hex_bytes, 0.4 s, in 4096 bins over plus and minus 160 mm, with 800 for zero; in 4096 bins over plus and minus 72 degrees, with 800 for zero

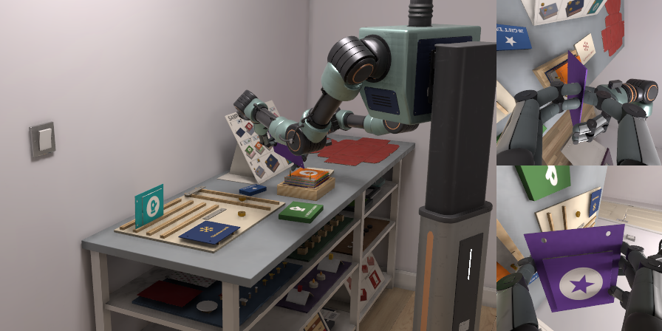R 157 570 2238, -70 45 -56, -17 -86 -48, 114, tips 0 -66 146, 12 64 147, -12 65 147. L 104 516 2258, 47 64 61, 57 -74 35, 0, tips 0 10 131, 12 -6 130, -12 -6 131. Base. Camera 741, 0 26 96, 100 0 0

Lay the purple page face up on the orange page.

7F270E7BE8557DF85D37C8008008008007F2800800800800801800797800800800F1E8008778378007B380B8007A380B800800800
